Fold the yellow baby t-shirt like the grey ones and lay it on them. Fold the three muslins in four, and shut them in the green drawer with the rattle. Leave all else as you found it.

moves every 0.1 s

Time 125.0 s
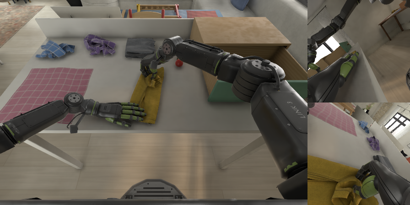C554 R498623384500600501418500557021t515529624i521565625m504565625r488559622l473561609e567563315 L471640327546589499411546504030t555396574i527356596m504346602r482355597l460377585e388586273 E500554

L500500487
L500501487i500499499
L500501488i500499498m501501500l501500500
L500500488
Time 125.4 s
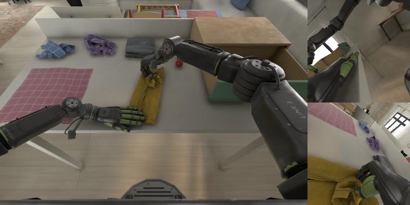C554 R498623384500600501418500557021t515529624i521565625m504565625r488559622l473561609e567563315 L471641321546589499411546503030t555396574i527356597m504347602r482355597l460377585e386586269 E500554

L500500488
L500500489i500499498l501500501
L500500491i500499498m500501501
Ri500500501
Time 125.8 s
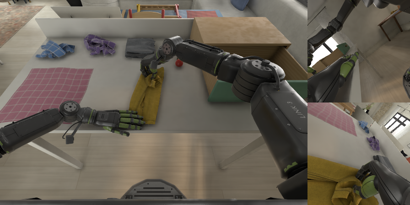C554 R498623384500600501418500557021t515529624i521565625m504565625r488559622l473561609e567563315 L471641318546589499411546503028t555396574i526359600m504347601r482355597l460376584e384585267 E500554

L501500498r501500501l501500501
Rm500499500 Lm500500501l501500500
Rt500501500i500499500m500498500r500499500l500499500
Lr500501500
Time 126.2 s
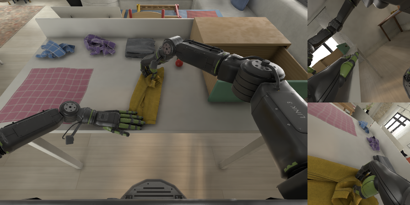C554 R498623384500600501418500557020t515529625i521564625m504564625r488559622l473560609e567563315 L471641318546589499411546503028t555396574i526359600m504347602r483354597l460376585e384585266 E500554

Lr500500499
Rr500499500 L500494499499501501500r500501501l501500499
Rt500501500m500498500l500499500 L499485499l501500498
Ri500499500 L496476500
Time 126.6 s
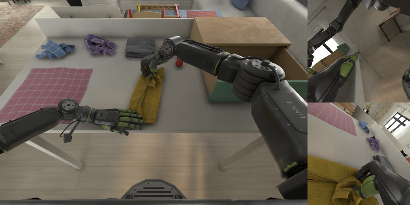C554 R498623384500600501418500557019t515529625i521563625m504563626r488558622l473560609e567563315 L470638317545589498411545504028t555396574i526359600m504347602r483355597l461378586e384584267 E500554

Rt500502500 L493469500500500501500l499499498
Rr500499500 L489469499500497502500
Ri500499500l500499500 L487474499499494504500
Rm500498500r500499500 L483478500499491507500l499498498
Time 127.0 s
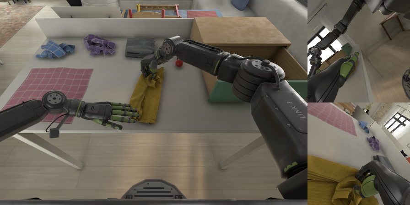C554 R498623384500600501418500557017t515530625i521562625m504562626r488557622l473559609e567563315 L464626317541591499409541498028t555396574i526359600m504347602r483355598l460379587e379576264 E500554

Rt500502500 L479480501499489508500r500500499
Ri500499500r500499500 L474482500499488508500l500498497
Rl500499500 L471485501499488508500l500498498
Rt500503499i500499500m500498499r500499500 L473490501499490507500l500500499
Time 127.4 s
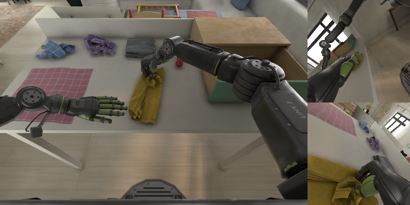C554 R498623384500600501418500557016t515531625i521561625m504561626r488556622l473558609e567563315 L452619318529596504406529481028t555396574i526359600m504347602r483355597l460376584e373565256 E500554

Ri500499500r500499500 L479494501500492506500l500501501
L488497501500495504500
L496498500
hold
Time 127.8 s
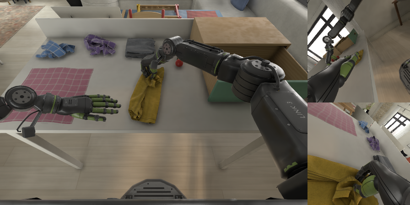C554 R498623384500600501418500557013t516532624i521561625m504560625r488555622l473557609e567563315 L447618319525597506406525475028t555396574i526359600m504347602r483355597l460377585e371561253 E500554

hold
Rl500499500
Rt499499500i500502500m499502500r500503500l499503501
Rt499492501i500509501m499509501r500510500l499511501
Rt500486500i500514500m500515500r500514500l500518501
Rt500486500i500514500m500515500r500517500l500513500
